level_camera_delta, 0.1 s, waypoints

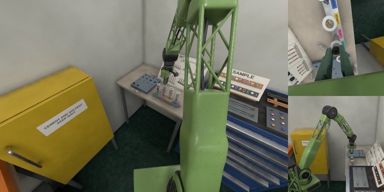R 172 573 734, 0 100 0, -60 0 -80, 18. Base. Head -5 44. Camera 741, 0 69 72, 100 0 0

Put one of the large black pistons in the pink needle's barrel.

R500500500500500500482 B500500500 E496500
